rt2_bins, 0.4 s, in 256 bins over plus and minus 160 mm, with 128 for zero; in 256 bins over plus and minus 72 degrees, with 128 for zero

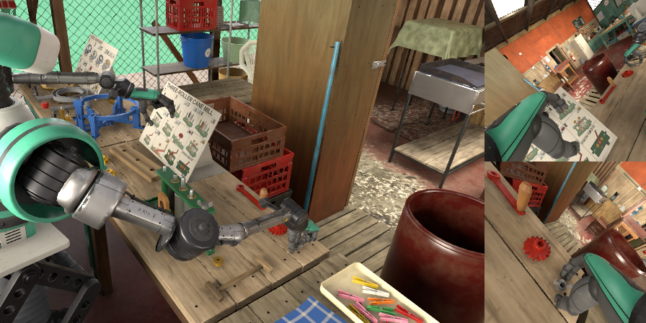R 631 -432 15, 0 -1 -100, 100 9 -1, 34, tips 15 22 124, 24 71 125, 6 72 125, -10 41 66, -21 40 59. L 594 170 255, 32 -27 -91, -70 58 -42, 65, tips 15 -7 125, 24 -87 126, 6 -87 125, -10 -40 66, -22 -39 60. Base. Camera -241 -866 840, 69 53 -49, 65 -76 8

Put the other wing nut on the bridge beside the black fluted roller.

0 128 128 128 128 128 128 199 128 131 128 128 124 128 128 125 128 128 128 128 128 128 128 128 128 128 128 128 128 80 128 128 128 128 128 128 128 128 128 128 128 128 128 128 128 128 128 128
